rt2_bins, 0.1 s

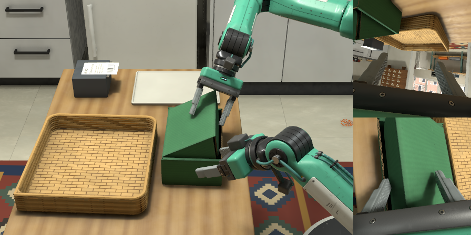R 598 32 126, 36 53 -76, 92 -5 40, 76. L 599 323 203, 65 -51 -56, 62 79 1, 80. Base. Camera 674 1293 999, 0 -82 -57, -100 0 -1

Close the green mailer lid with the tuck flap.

0 124 128 126 128 135 128 54 128 128 128 128 128 128 69 128 128 128
